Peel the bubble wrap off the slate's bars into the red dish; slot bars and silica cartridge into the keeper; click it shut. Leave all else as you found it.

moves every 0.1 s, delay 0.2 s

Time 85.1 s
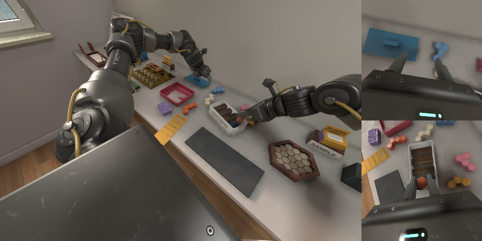C548 R567600351466576555585500553027e611549255 L539607437546579542567500426070e456537377

L479508531500498501500
L486505521
L493502511
L498500504
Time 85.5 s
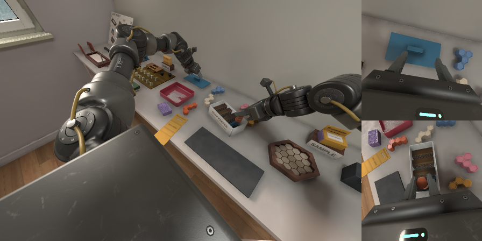C548 R566600352466576555585500552027e611549255 L527612454544579542569500428070e458542378

hold
hold
hold
hold
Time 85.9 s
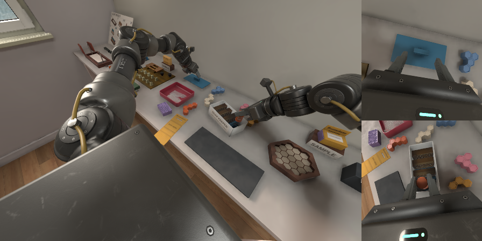C548 R566600352466576555585500552027e610549256 L526613457544579542569500428070e459542378

R500503500
R500508500
R500515500
R500521500
R500524500
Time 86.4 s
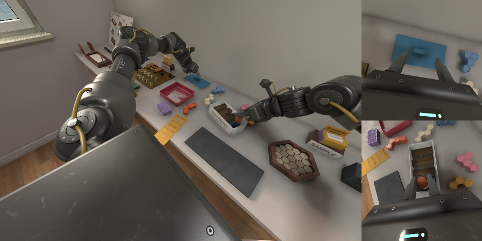C548 R566601352466576555585500552027e611550256 L526613456544579542569500428070e459542378

R500523500500501500500
R500519499
R500517499
R501514500
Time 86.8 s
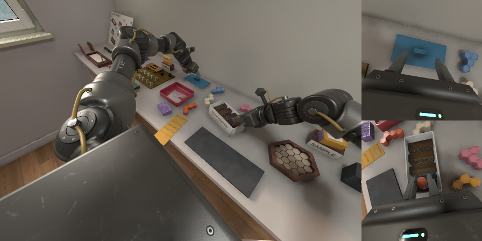C548 R566612352466576555586500552027e610558255 L526613456544579542569500428070e459542378

R500512500
R500508500
R500504500500500500510
R500504499500500500509
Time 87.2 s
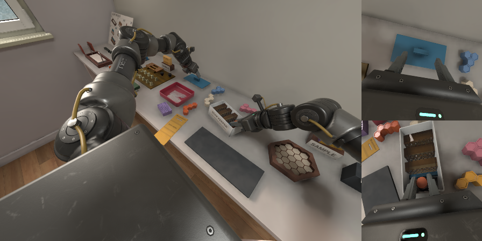C548 R566617352466576555586500552027e610561255 L526613456544579542569500428070e459542378

R500503499 L500500500
hold
hold
R500497499
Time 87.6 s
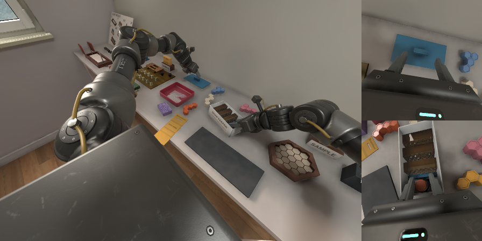C548 R566618352466576555586501552037e610561255 L526613456544579542569500428070e459542378

R500491499
R501482499
R502476498
R507476493500501500500
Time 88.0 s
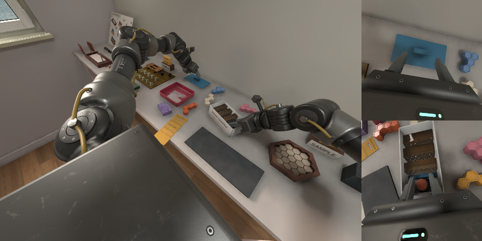C548 R566616352466576555586500552036e610559255 L526613456544579542569500428070e459542378

R514480486500503500500
R524488477500505500500
R531494470500506500540
R532498468500506500540
